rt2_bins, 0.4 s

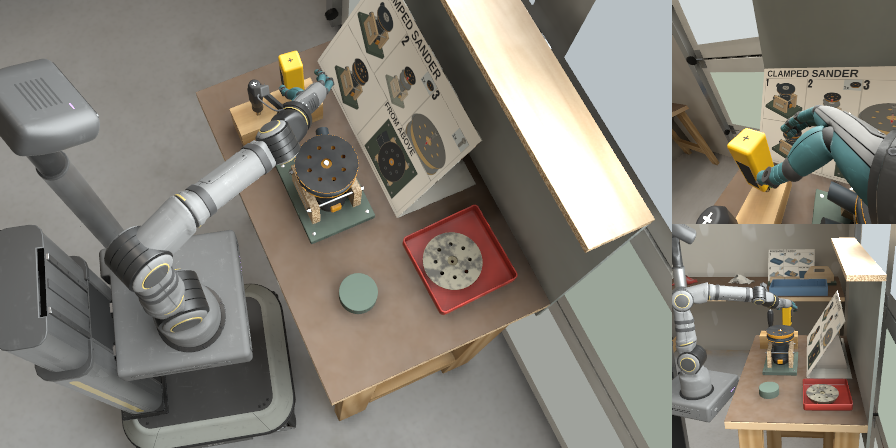R 362 366 220, -20 74 -64, 97 26 0, 63, tips 13 1 105, 18 77 106, 3 78 105. Base. Camera 290 -395 1586, 6 32 -95, 99 -16 1

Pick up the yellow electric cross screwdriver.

0 123 139 119 128 128 116 52 128 128 128 128 128 128 128 128 128 128 128 128
